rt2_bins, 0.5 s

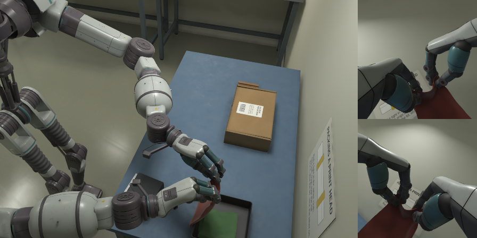R 906 -275 1098, 71 35 -60, 54 28 80, 0, tips 23 57 150, 30 75 156, 5 70 156. L 900 -201 1099, 74 -28 -61, -58 20 -79, 0, tips 23 -55 150, 30 -74 156, 6 -70 155. Base. Camera 950 -732 1939, -20 65 -74, 96 29 0

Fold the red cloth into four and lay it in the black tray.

0 149 128 118 127 131 127 255 128 128 128 128 128 128 128 128 128 149 128 118 130 131 126 255 128 128 128 128 128 128 128 128 128 128 128 128
